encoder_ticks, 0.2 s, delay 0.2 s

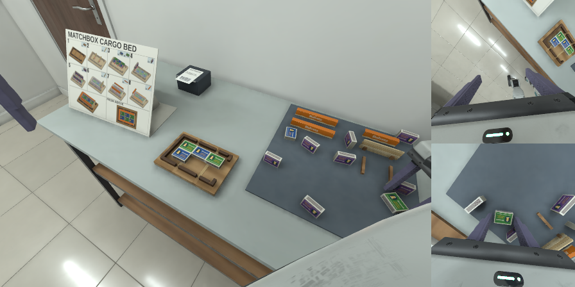R joints 85 121 -105 112 -95 71 -82, 183 -578 36, 0 0 -100, 96 -28 0, 64. L joints 123 40 -107 85 -66 98 -137, 492 239 307, 0 0 -100, 0 -100 0, 128. Torso joints 382. Base. Head -22 48. Camera 143 -29 529, 62 -25 -74, -37 -93 0
3014,3427,851,3325,966,2855,1109,64,3448,2506,834,3016,1300,3158,487,128,382,0,0,2048,1798,2595

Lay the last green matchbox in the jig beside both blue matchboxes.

3012,3422,840,3322,962,2841,1112,49,3448,2506,834,3016,1300,3158,487,128,382,0,0,2048,1796,2595
